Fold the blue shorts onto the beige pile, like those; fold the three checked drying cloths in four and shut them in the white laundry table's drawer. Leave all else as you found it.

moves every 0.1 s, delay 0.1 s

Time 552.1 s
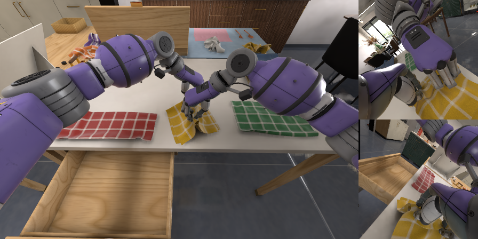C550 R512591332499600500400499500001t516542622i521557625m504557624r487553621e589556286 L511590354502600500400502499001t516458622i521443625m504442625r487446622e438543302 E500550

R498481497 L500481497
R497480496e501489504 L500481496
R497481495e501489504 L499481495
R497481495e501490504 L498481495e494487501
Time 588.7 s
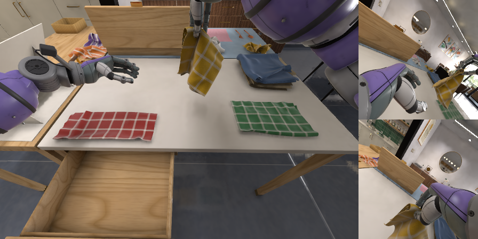C550 R510534362499597526494474596001t514542622i521557625m504557625r487553621e575528299 L460562352594534492492500400045t515483624i521423625m504424625r487423622e385551263 E500550

hold
hold
hold
hold
hold
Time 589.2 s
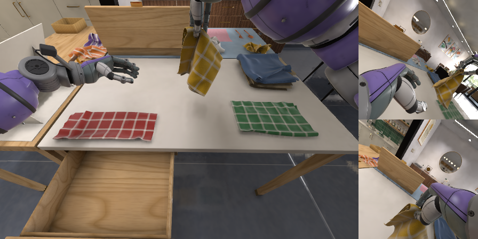C550 R510534362499597526494474596001t514542622i521557625m504557625r487553621e575528299 L460562352594534492492500400045t515483624i521423625m504424625r487423622e385551263 E500550

hold
hold
hold
L501500500
L504500500500498499500
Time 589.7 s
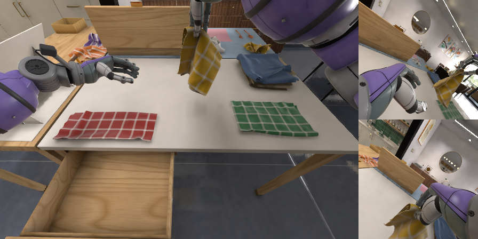C550 R510534362499597526494474596001t514542622i521557625m504557625r487553621e575528299 L460562352594534492492500400045t515483624i521423625m504424625r487423622e385551263 E500550

L508500500500496498500
L512500500500494498500
L516501501500492497500t500497500i500502500m500503500r500503500
L521500501500490496500i500501500m500501500
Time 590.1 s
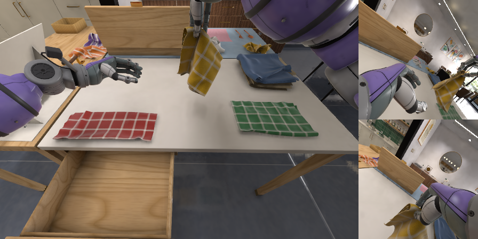C550 R510534362499597526494474596001t514542622i521557625m504557625r487553621e575528299 L464562353595532498498500400045t515483624i521423625m504424625r487423622e385551262 E500550

L524500501500490496500t500492499i500504500m500502500r500504500e498481507
L525498500500493496500t500497500m500502500e499468514
L518499500500495497500t500497500i500502500m500501500e500459516
L507501500500495498500t500501500i500501500m500502500e501455513
